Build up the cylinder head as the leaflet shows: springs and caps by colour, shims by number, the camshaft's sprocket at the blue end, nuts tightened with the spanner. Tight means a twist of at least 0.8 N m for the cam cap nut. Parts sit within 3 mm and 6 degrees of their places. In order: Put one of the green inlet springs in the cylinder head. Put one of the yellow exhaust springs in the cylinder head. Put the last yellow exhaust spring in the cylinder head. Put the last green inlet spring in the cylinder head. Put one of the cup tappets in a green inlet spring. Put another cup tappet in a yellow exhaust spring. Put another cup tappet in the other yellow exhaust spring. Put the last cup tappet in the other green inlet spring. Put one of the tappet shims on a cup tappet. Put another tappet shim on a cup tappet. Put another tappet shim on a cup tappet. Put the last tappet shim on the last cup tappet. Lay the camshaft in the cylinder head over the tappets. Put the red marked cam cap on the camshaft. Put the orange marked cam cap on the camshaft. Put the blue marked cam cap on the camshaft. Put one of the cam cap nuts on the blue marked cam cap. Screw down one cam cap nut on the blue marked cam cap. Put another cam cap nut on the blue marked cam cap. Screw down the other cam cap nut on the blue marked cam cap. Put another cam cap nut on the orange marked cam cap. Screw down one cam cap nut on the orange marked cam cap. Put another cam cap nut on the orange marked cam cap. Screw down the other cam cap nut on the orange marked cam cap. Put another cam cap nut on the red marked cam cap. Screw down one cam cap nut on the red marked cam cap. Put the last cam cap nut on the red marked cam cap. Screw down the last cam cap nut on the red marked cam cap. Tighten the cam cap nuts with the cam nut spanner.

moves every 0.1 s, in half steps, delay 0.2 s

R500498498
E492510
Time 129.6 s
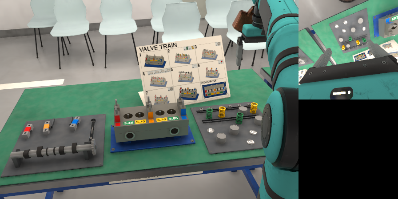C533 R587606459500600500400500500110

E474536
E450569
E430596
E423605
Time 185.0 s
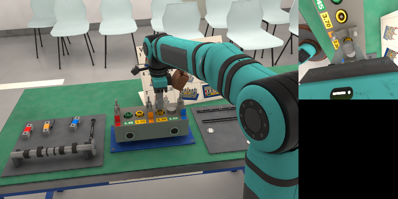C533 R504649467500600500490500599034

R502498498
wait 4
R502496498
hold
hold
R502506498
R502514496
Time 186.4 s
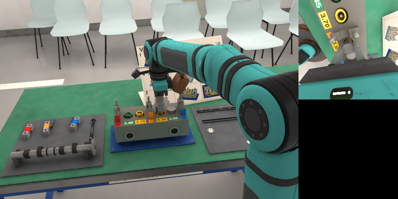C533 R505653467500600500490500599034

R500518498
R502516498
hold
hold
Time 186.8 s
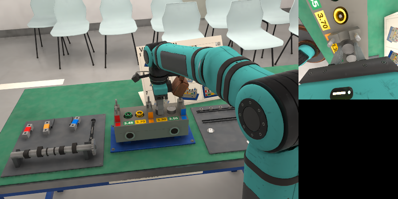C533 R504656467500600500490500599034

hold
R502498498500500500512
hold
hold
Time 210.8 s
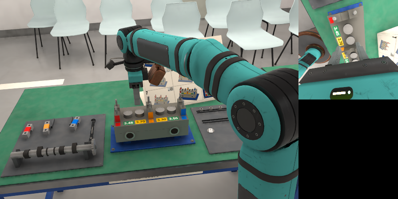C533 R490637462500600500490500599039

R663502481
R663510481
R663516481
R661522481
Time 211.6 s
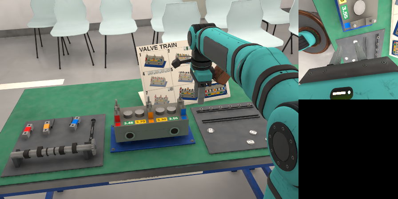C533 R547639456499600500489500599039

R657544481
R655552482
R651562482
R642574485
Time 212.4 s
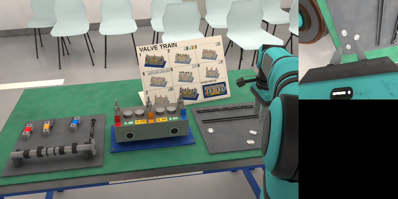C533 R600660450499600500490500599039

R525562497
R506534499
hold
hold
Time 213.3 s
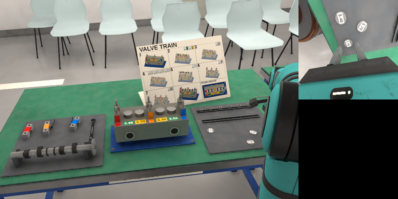C533 R608676449500600500490500599039

hold
R496496500
hold
hold
R498498498
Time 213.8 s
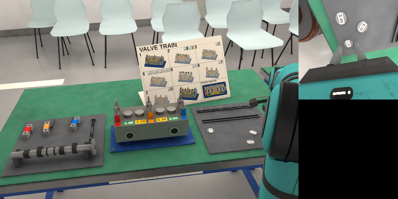C533 R608676449500600500490500599039

hold
R498508498
R500522498
R500532498
R500530498
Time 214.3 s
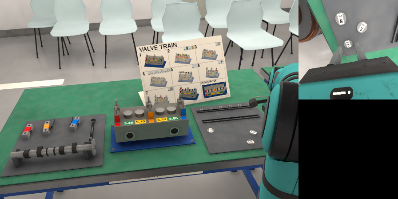C533 R608678449500600500490500599039

R498518498
R498508498
hold
hold
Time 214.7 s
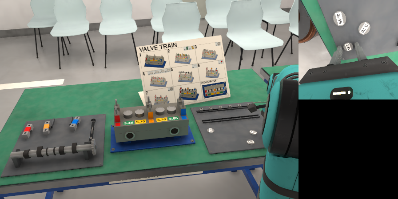C533 R608682449500600500490500599039

hold
R500498498500500500461
hold
hold
hold
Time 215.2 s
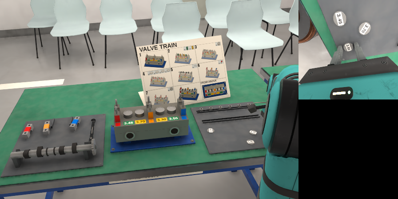C533 R608682449500600500490500599028

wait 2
R490476501
R477452504
R447426508
R416414515
R389410520
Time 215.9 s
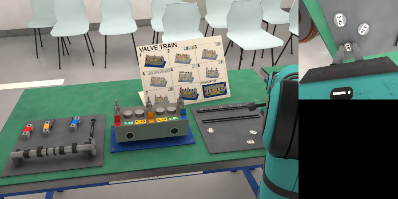C533 R606677450500600500490500599028

R375412523
R367416524
R363418526
R360422528
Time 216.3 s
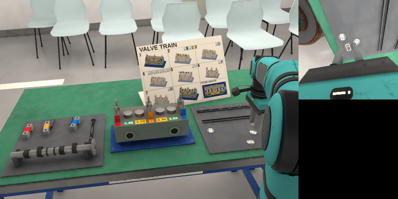C533 R587662454501600500490500599028

R360424528
R358428527
R356432527
R354440527
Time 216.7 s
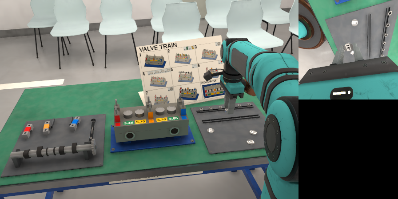C533 R562648459501600500490500599028

R352450529
R354472529
R363498526
R389536520
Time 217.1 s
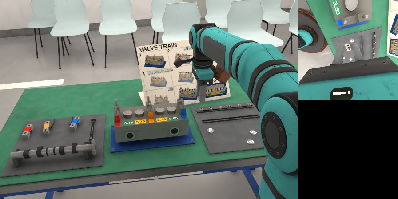C533 R536638464501600500490500599028

R420562514
R455568507
R477554504
R494530499
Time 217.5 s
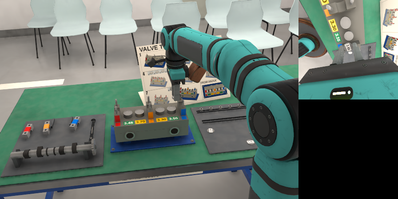C533 R517645468501600500489500599028

hold
hold
hold
hold
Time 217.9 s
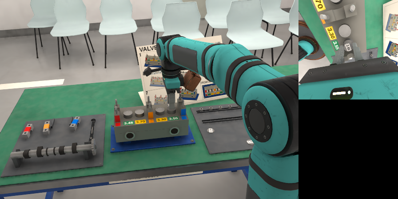C533 R515650468500600500490500599028

hold
R502498498
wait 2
R502508500
R502516500
R502520500
R502514498
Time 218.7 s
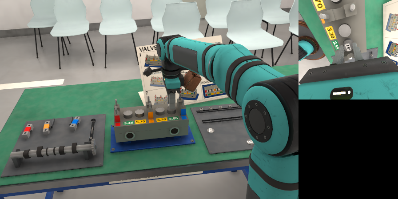C533 R516651468500600500490500599028

hold
hold
R500500498
R500500498500500500510
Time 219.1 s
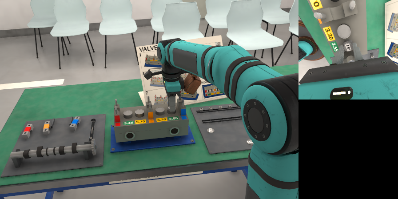C533 R516654468500600500490500599028

hold
hold
hold
hold
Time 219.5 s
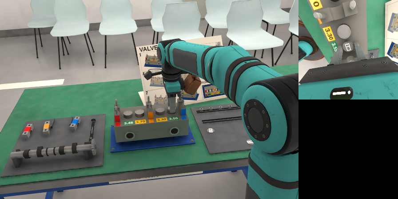C533 R516654468500600500490500599038

hold
R502476498
R504452498500494500500
R512420497500480500500
R525408497500466500500
R549420497500458500500
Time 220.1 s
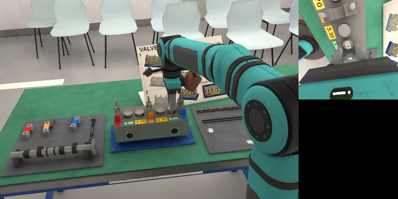C533 R516647468500600500485500599038

R571450495500456500500
R595498494500452500500
R609538493500446500500
R613574494500442500500
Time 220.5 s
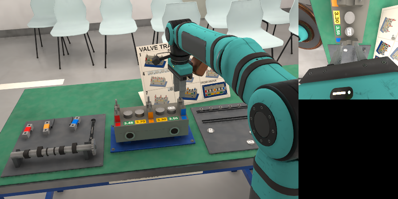C533 R527637468500600500459500591038

R610592493500440500500
R597608494501438498500
R582618493501438498500
R558618496501442499500
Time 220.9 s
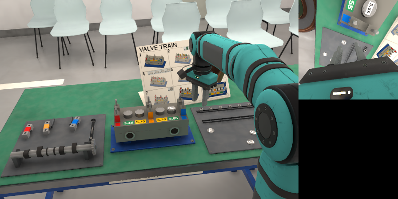C533 R547653467499600499429500570038

R537608496502452499500
R519582497502466499500
R510556497502480499500
R504526498
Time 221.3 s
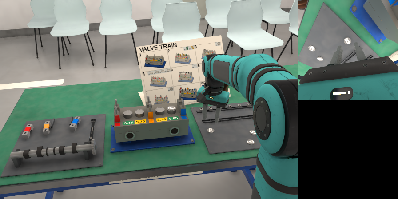C533 R555673466500600499410500544038

R501510497
hold
hold
hold
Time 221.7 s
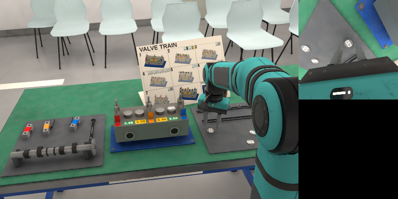C533 R556676466500600500409500541038

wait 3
R499498498
hold
hold
R499514498
R498528501
R498532501
R499524498
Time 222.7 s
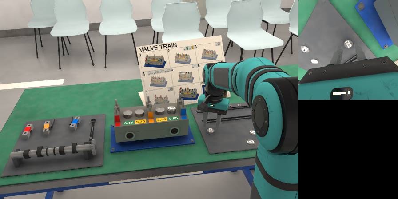C533 R555679466500600500409500541038

R501514497
hold
hold
hold
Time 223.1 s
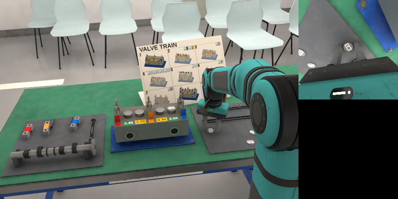C533 R555682466500600500409500541038

R499496498500498500462
hold
hold
hold
hold
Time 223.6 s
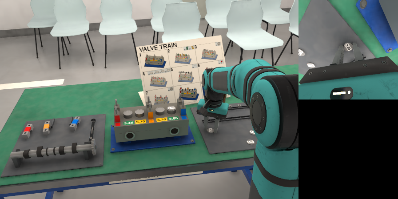C533 R555682466500600500408500540028

hold
R499474498500502500500
R497446499500508500500
R495406498500522500500
R488378499500538500500
R477356498500548500500
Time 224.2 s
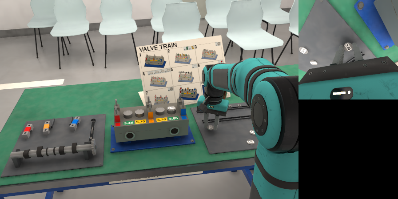C533 R555674467500600500411500545028

R461350497500554500500
R438360499500554500500
R413376500500556500500
R384412500500554500500
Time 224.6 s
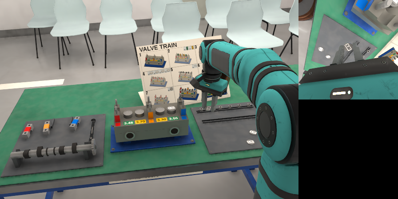C533 R549649466500600500430500571028

R362448499499556502500
R349486499499556502500
R348512500499556502500
R366544500499552502500
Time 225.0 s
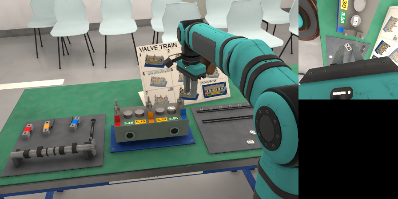C533 R526637467501600500458500591028

R392564499499546502500
R434566499499532502500
R466554497500520502500
R490532499
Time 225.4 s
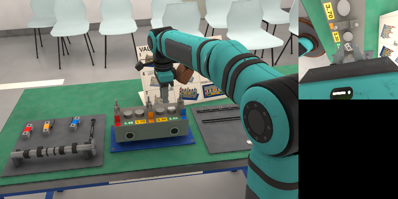C533 R506646467501600500486500599028

hold
hold
hold
R502506498
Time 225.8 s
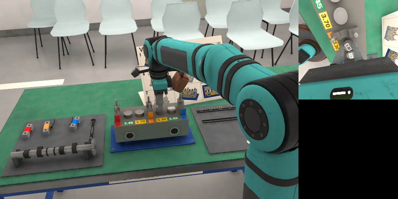C533 R504650467500600500490500599028

R502516498
R502520498
R502514498
R502506498
hold
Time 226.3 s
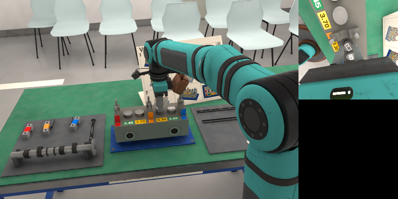C533 R504653467500600500490500599028

R500500498
hold
hold
R500500498500500500510
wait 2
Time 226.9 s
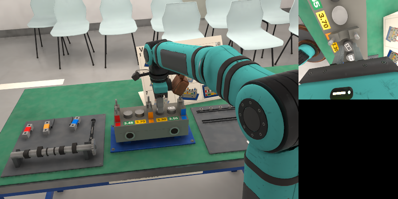C533 R505654467500600500490500599028

R502498498
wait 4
R502498496
hold
hold
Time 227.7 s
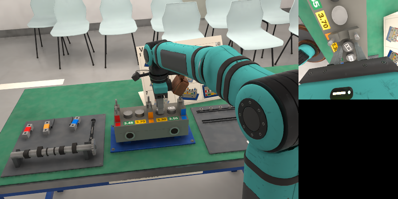C533 R505654467500600500490500599038

R502496498
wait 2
R502474498
R508450499
R528422497
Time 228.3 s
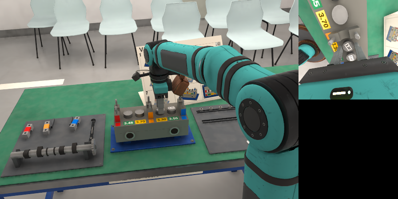C533 R505653467500600500490500599038

R553412496
R591426492
R620454491
R642490489
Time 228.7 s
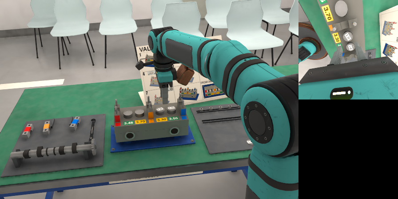C533 R513640466500600500489500599038

R650514488
R652534488
R652544488
R650554488
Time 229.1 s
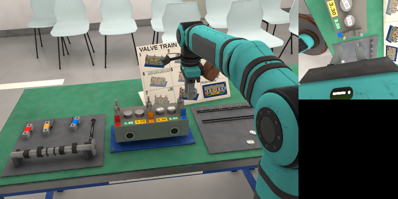C533 R539640465499600500490500599038

R648558490
R644562489
R642568489
R638576489
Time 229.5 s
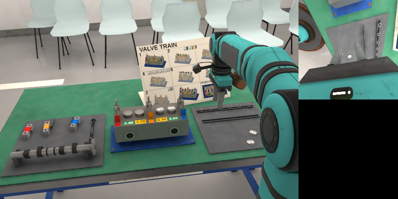C533 R565650463499600500489500599038

R632582488
R614588490
R591588492
R559574494
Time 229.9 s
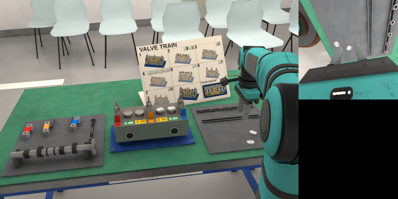C533 R589665461499600500490500599038

R530554497
R510530499
R502512498
hold
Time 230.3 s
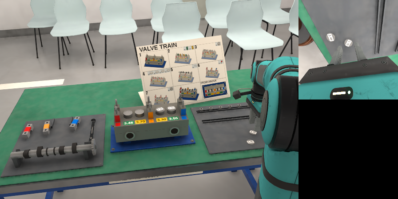C533 R596676461500600500490500599038

hold
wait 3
R496498500
hold
hold
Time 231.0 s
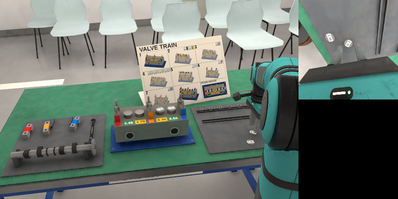C533 R596676461500600500490500599038

hold
R500514498
R500528498
R500534498
R498524498
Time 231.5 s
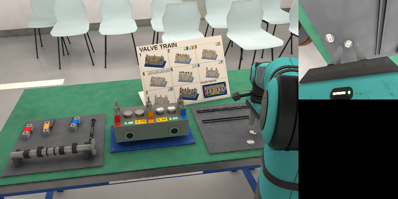C533 R596678461500600500490500599038

R498512498
R498504498
hold
hold
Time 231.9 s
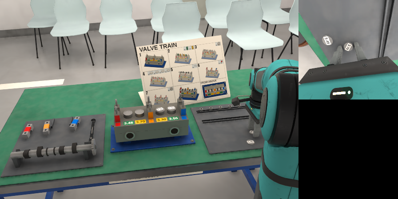C533 R596682461500600500490500599038

hold
R500498500502500500462
hold
hold
hold
